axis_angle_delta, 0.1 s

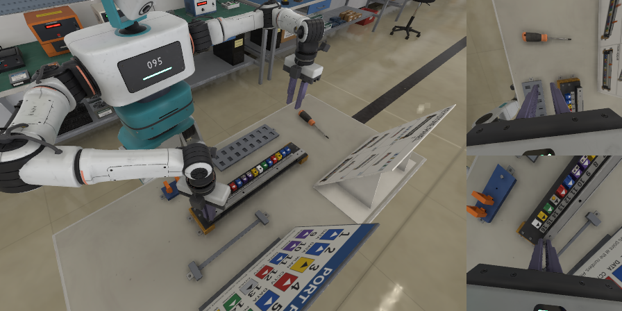R 498 -124 80, 0 0 -100, 92 40 0, 8. L 421 392 182, 0 0 -100, 99 -12 0, 32. Base. Camera 750 -260 679, -47 45 -76, 70 71 -1

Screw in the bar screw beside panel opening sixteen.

right position: 0.0 0.1 0.0; rotation: 0.00 0.00 -1.00 28.5; gripper: 0.0
left position: 0.0 0.0 0.0
base: 0.0 0.0 0.0
